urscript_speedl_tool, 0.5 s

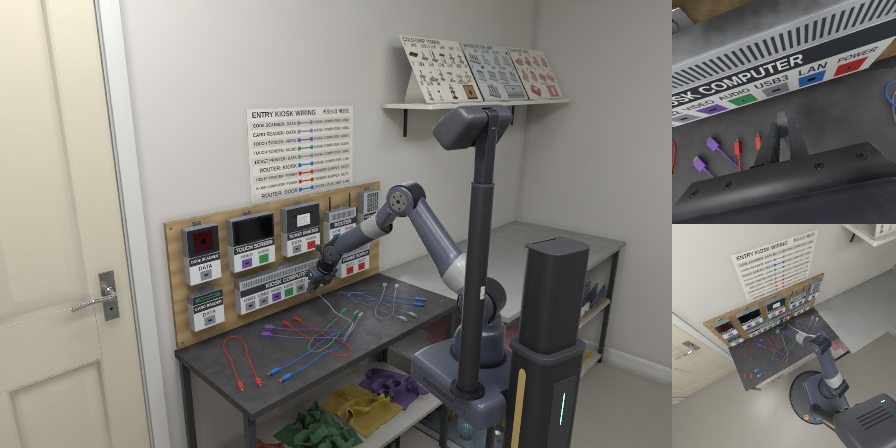R -92 713 1673, -40 82 41, 72 1 69, 15. Base. Camera 820, 0 27 96, 100 0 0

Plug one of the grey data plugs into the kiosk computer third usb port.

speedl(in_tool([0.023, 0.000, 0.033, 0.00, 0.00, 0.00]), a=5)
rq_move(255)
set_base([0.000, 0.000, 0.000])
